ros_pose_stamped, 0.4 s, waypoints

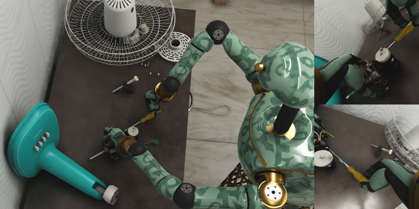R 422 -162 50, -11 34 -93, 63 -70 -33, 10, tips 11 27 104, 16 50 106, 3 51 106. L 532 -37 48, 13 -11 -99, -68 72 -17, 71, tips 3 0 103, 18 -85 106, 3 -81 105. Camera 373 714 1615, 2 -50 -86, -100 -9 3
right_pose: {position: {x: 0.4217, y: -0.1623, z: 0.0501}, orientation: {x: -0.923, y: -0.340, z: -0.009, w: 0.180}}
right_gripper: {position: 0.0105}
right_thumb: {thumb_x: 0.0108, thumb_y: 0.0272, thumb_z: 0.1042}
right_index: {index_x: 0.0162, index_y: 0.0500, index_z: 0.1059}
right_middle: {middle_x: 0.0030, middle_y: 0.0505, middle_z: 0.1057}
left_pose: {position: {x: 0.5315, y: -0.0367, z: 0.0484}, orientation: {x: -0.370, y: 0.925, z: -0.074, w: 0.043}}
left_gripper: {position: 0.0706}
left_thumb: {thumb_x: 0.0030, thumb_y: 0.0004, thumb_z: 0.1034}
left_index: {index_x: 0.0185, index_y: -0.0845, index_z: 0.1056}
left_middle: {middle_x: 0.0035, middle_y: -0.0809, middle_z: 0.1052}

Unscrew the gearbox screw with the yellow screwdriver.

right_pose: {position: {x: 0.4188, y: -0.1610, z: 0.0526}, orientation: {x: -0.930, y: -0.359, z: -0.071, w: 0.015}}
right_gripper: {position: 0.0005}
right_thumb: {thumb_x: 0.0167, thumb_y: 0.0433, thumb_z: 0.0992}
right_index: {index_x: 0.0162, index_y: 0.0351, index_z: 0.0997}
right_middle: {middle_x: 0.0032, middle_y: 0.0447, middle_z: 0.1028}
left_pose: {position: {x: 0.5303, y: -0.0374, z: 0.0441}, orientation: {x: -0.366, y: 0.926, z: -0.077, w: 0.042}}
left_gripper: {position: 0.0559}
left_thumb: {thumb_x: 0.0146, thumb_y: -0.0473, thumb_z: 0.0936}
left_index: {index_x: 0.0170, index_y: -0.0536, index_z: 0.1075}
left_middle: {middle_x: 0.0035, middle_y: -0.0637, middle_z: 0.1038}
